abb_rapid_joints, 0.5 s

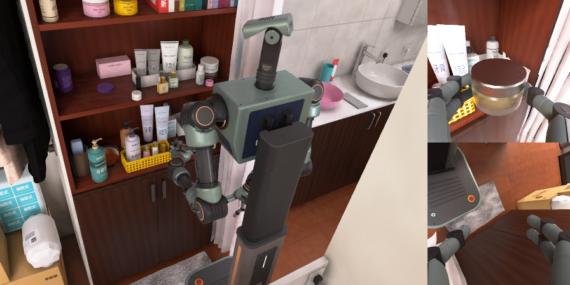R joints -21 -6 67 -137 56 79, 189 -42 745, 0 63 -77, 32 73 60, 84, tips 0 -51 145, 12 49 147, -12 50 147. L joints -34 2 115 85 -34 0, 410 114 1065, 80 -56 -20, -57 -82 1, 65, tips 0 40 145, 12 -42 146, -12 -42 146. Torso joints 926. Camera -773 709 2120, 67 -43 -61, -48 -87 8
T_ROB_R: MoveAbsJ [-21.4,-5.7,67.2,-137.4,55.6,78.6], vmax, fine, tool0;
T_ROB_R: g_MoveTo 83.6;
T_ROB_R: Set_thumb [0.0,-51.1,145.5];
T_ROB_R: Set_index [11.5,49.3,146.6];
T_ROB_R: Set_middle [-11.5,49.8,146.9];
T_ROB_L: MoveAbsJ [-34.0,2.1,114.6,85.5,-33.6,0.3], vmax, fine, tool0;
T_ROB_L: g_MoveTo 64.9;
T_ROB_L: Set_thumb [0.0,40.1,145.3];
T_ROB_L: Set_index [11.5,-41.8,146.2];
T_ROB_L: Set_middle [-11.5,-42.1,146.5];
Set_torso [925.8];

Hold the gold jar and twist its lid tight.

T_ROB_R: g_MoveTo 84.5;
T_ROB_R: Set_thumb [0.0,-51.6,145.4];
T_ROB_R: Set_index [11.5,50.5,146.6];
T_ROB_R: Set_middle [-11.5,50.2,146.9];
T_ROB_L: MoveAbsJ [-38.9,-1.4,133.2,45.6,-22.0,42.3], vmax, fine, tool0;
T_ROB_L: g_MoveTo 50.2;
T_ROB_L: Set_thumb [0.0,14.0,139.3];
T_ROB_L: Set_index [11.5,-18.7,142.2];
T_ROB_L: Set_middle [-11.5,-23.1,144.4];
